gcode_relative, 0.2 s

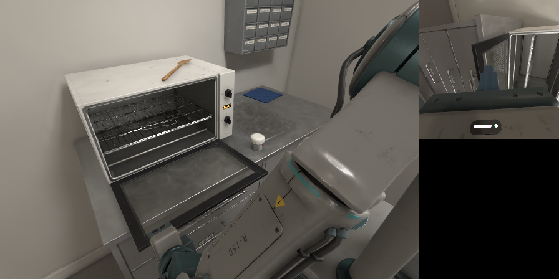R 237 451 995, 86 0 -51, 51 0 86, 0. Camera -58 503 1444, 69 -48 -55, -58 -81 -2

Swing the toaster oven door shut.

G91 G1 X-6.5 Y3.4 Z-36.8 A0.0 B0.0 C0.0 S0.4
